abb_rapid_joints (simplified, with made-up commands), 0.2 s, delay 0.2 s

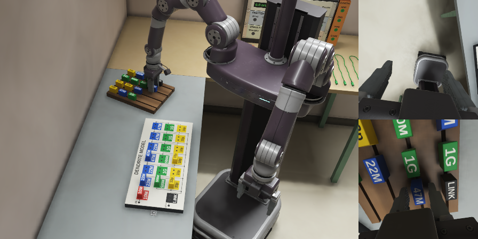R joints 91 46 59 63 1 13 -11, 52 -537 45, 0 1 -100, -99 -16 0, 38. L joints 7 44 8 92 0 36 -7, 502 241 252, 0 0 -100, 0 -100 0, 94. Torso joints 827. Base. Camera 1270 464 1270, -61 -42 -67, -60 80 4
T_ROB_R: MoveAbsJ [91.5,46.0,58.7,63.1,0.8,12.5,-11.3], v10, fine, tool0;
T_ROB_R: g_MoveTo 37.8;
T_ROB_L: MoveAbsJ [6.9,44.0,8.2,91.5,0.0,36.3,-6.9], v10, fine, tool0;
T_ROB_L: g_MoveTo 94.0;
Set_torso [826.7];
Set_base [0.0,0.0,0.0];

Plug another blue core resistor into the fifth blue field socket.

T_ROB_R: MoveAbsJ [91.4,46.1,58.7,63.1,0.6,12.6,-11.0], v10, fine, tool0;
T_ROB_R: g_MoveTo 0.0;
